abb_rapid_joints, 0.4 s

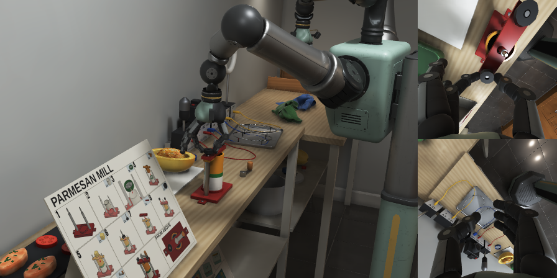R joints -11 137 5 97 -71 44 -42, 456 -499 320, 0 0 -100, -90 44 0, 24, tips 0 -22 144, 23 20 146, 0 20 146, -23 19 146. L joints 140 53 -138 128 -69 18 -172, 422 300 168, 0 1 -100, -84 -54 -1, 22, tips 0 20 145, 23 -78 145, 0 -20 146, -23 -78 145. Torso joints 752. Base. Camera -343 1678 697, 46 -83 -30, -87 -50 5
T_ROB_R: MoveAbsJ [-11.4,137.2,5.1,97.0,-71.0,44.3,-41.7], vmax, fine, tool0;
T_ROB_R: g_MoveTo 23.7;
T_ROB_R: Set_thumb [0.0,-21.5,144.5];
T_ROB_R: Set_index [23.0,19.5,146.1];
T_ROB_R: Set_middle [0.0,19.9,146.4];
T_ROB_R: Set_ring [-23.0,19.3,146.5];
T_ROB_L: MoveAbsJ [139.7,53.3,-138.3,128.0,-69.4,17.8,-171.7], vmax, fine, tool0;
T_ROB_L: g_MoveTo 22.2;
T_ROB_L: Set_thumb [0.0,20.3,144.7];
T_ROB_L: Set_index [23.0,-78.1,144.9];
T_ROB_L: Set_middle [0.0,-19.6,146.3];
T_ROB_L: Set_ring [-23.0,-77.9,145.3];
Set_torso [751.6];
Set_base [0.0,0.0,0.0];

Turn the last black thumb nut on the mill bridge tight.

T_ROB_R: MoveAbsJ [-11.5,137.1,5.1,97.0,-70.9,44.1,-41.7], vmax, fine, tool0;
T_ROB_R: g_MoveTo 23.8;
T_ROB_R: Set_thumb [0.0,-21.4,144.4];
T_ROB_R: Set_index [23.0,18.8,146.1];
T_ROB_R: Set_middle [0.0,19.8,146.9];
T_ROB_R: Set_ring [-23.0,18.8,146.5];
T_ROB_L: MoveAbsJ [135.8,55.3,-133.1,127.5,-73.1,17.1,-140.1], vmax, fine, tool0;
T_ROB_L: g_MoveTo 26.0;
T_ROB_L: Set_thumb [0.0,22.2,145.0];
T_ROB_L: Set_index [23.0,-78.2,144.8];
T_ROB_L: Set_middle [0.0,-21.7,146.6];
T_ROB_L: Set_ring [-23.0,-78.3,144.9];
Set_torso [752.6];
Set_base [0.2,0.0,0.0];
